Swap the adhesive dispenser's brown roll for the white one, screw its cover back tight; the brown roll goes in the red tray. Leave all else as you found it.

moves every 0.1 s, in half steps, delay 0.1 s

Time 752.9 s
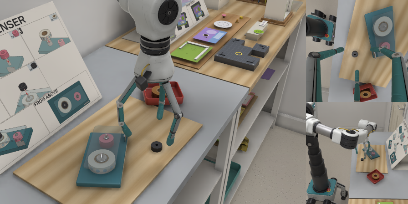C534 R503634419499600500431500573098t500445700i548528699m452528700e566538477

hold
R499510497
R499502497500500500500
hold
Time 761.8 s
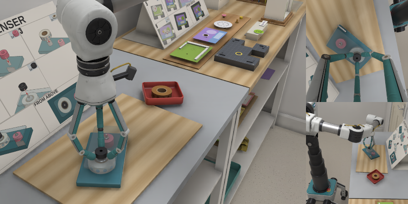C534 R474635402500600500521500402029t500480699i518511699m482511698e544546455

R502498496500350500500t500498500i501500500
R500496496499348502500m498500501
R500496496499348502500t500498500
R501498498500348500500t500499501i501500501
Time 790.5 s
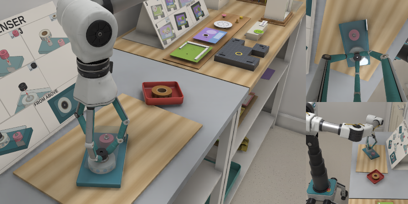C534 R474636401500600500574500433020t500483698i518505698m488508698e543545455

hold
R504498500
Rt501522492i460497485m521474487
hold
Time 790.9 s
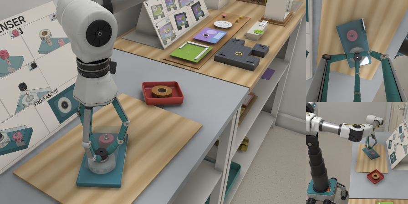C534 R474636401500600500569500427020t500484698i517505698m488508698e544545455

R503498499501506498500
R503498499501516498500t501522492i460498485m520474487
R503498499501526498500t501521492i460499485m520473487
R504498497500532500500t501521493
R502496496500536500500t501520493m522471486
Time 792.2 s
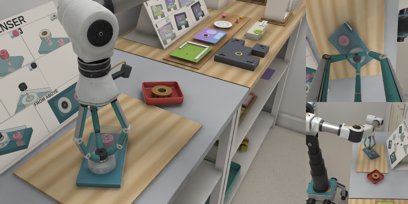C534 R475636402500600500530500405019t500485697i515501698m487513698e544546455

Rt501517494
Rt501517495i467507489m515467488
Rt502517495
Rt502516495
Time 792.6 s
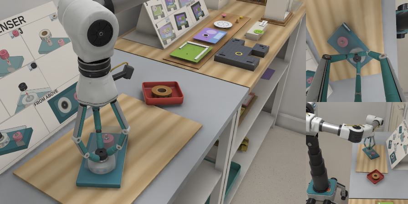C534 R475636402500600500525500403019t500484698i515501698m488513698e544546455

R498496495500500500500t501508497i485500495m511487495
R498496495500494500500t500500499i501500500m501500500
R500494496500486500500t500499500m499500500
R500494496500476500500t500499500i500502500m498500500
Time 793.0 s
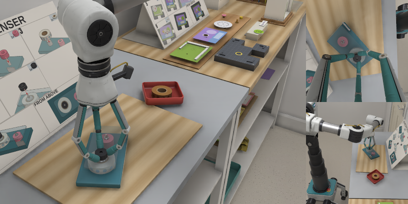C534 R474636402500600500526500403021t500483698i516500698m488514698e544546455

R502492496500470500500t500499500i500502500m497500500
R501490498500466500500t500498500i501503500m497501500
R501478498500466500500t500490500i508510500m491503500
R501460498502470501500t500483501i513514501m486504501
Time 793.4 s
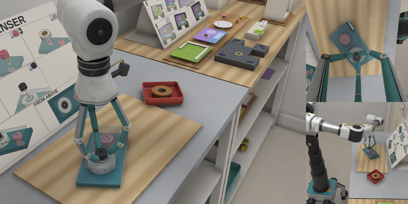C534 R474635401500600499540500408027t500481698i518502698m485515698e544545455

R507432495502472501500t500481501i515514501m483505501
R518404491500470500500t500489501i510509501
R531386486501470498500m493502500
R542378483501472498500
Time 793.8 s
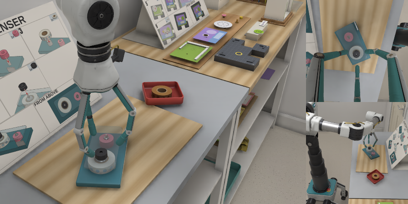C534 R475625401499600500556500417065t500460699i534518699m468520699e544540457

R545388480501478498500i500501500e509436518
R537410483500484500500i500501500
R526440488500488500500
R515468492
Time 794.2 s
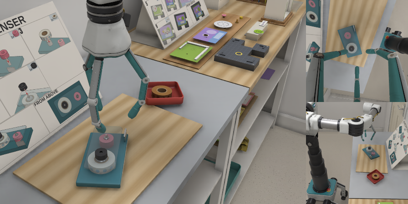C534 R482607399500600500567500426068t500460699i535520700m465520699e546529460

hold
R502496496
hold
hold
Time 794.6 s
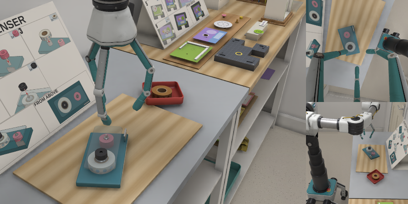C534 R484603398500600500569500428068t500460699i535520700m465520699e546527461

hold
hold
hold
hold
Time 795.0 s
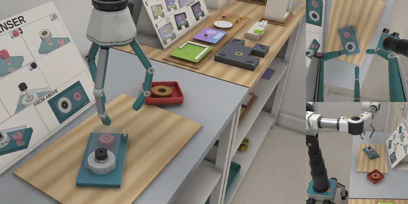C534 R484603398500600500569500428068t500460699i535520700m465520699e546527461

hold
hold
hold
hold
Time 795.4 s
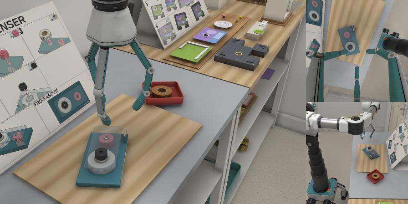C534 R484603398500600500569500428068t500460699i535520700m465520699e546527461

done
